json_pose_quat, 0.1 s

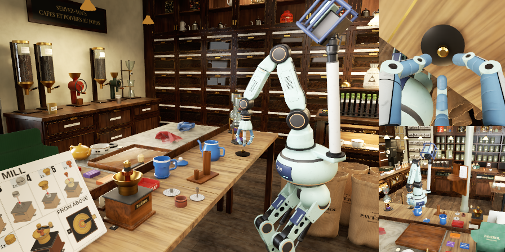R 192 -205 78, 1 -1 -100, -49 -87 0, 38, tips 0 -27 147, 24 14 147, -24 14 147. Base. Camera 991 1306 536, -27 -94 -20, -96 28 0
{"arm": {"position": [0.192, -0.205, 0.078], "rotation": [0.002, 0.967, -0.254, 0.004], "gripper": 0.038, "thumb": [0.000, -0.027, 0.147], "index": [0.024, 0.014, 0.147], "middle": [-0.024, 0.014, 0.147]}, "base": [0.000, 0.000, 0.000]}

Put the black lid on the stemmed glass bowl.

{"arm": {"position": [0.197, -0.206, 0.063], "gripper": 0.039}}
